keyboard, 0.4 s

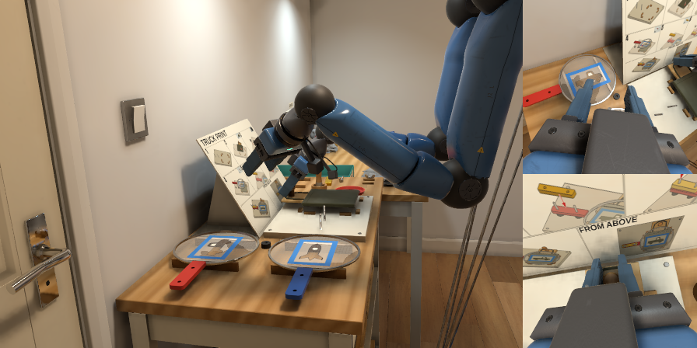R 49 379 1374, -58 79 17, 28 0 96, 27. L -18 220 1012, -50 62 60, 77 0 64, 52. Base. Camera 443, -1 23 97, 100 6 0

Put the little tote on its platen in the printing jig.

R> a1 f10 x27
